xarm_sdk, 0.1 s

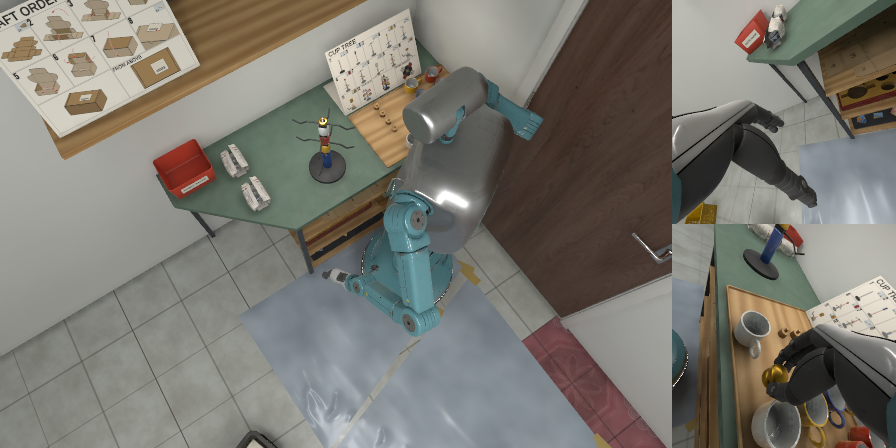R 147 -417 862, -3 3 -100, 96 28 -2, 25, tips 15 26 124, 24 66 126, 7 66 125. L 189 360 800, 0 0 -100, -100 0 0, 96, tips 15 12 123, 21 -106 124, 4 -106 125. Base. Camera -52 740 2586, 19 -31 -93, -89 -46 -3
right.set_servo_cartesian([147.4, -417.4, 861.5, -178.9, -2.2, 106.4])
right.set_gripper_position(220)
right.move_thumb(15.2, 26.0, 124.2)
right.move_index(24.0, 66.2, 125.6)
right.move_middle(6.6, 65.5, 125.2)
left.set_servo_cartesian([188.9, 359.9, 800.4, 179.9, 0.1, -90.0])
left.set_gripper_position(850)
left.move_thumb(15.2, 12.0, 123.1)
left.move_index(21.2, -105.7, 124.2)
left.move_middle(4.1, -106.2, 125.3)
base.move(0.0, 0.0, 0.0)

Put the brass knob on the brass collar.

right.set_servo_cartesian([166.3, -409.0, 909.7, -176.9, -8.4, 109.0])
right.set_gripper_position(87)
right.move_thumb(17.1, 41.7, 119.8)
right.move_index(22.7, 58.3, 123.5)
right.move_middle(6.2, 58.2, 122.4)
left.set_servo_cartesian([188.9, 359.8, 800.4, 179.9, 0.0, -90.0])
left.move_index(21.2, -105.6, 124.3)
left.move_middle(4.1, -106.1, 125.3)
base.move(-0.2, 0.1, 0.0)
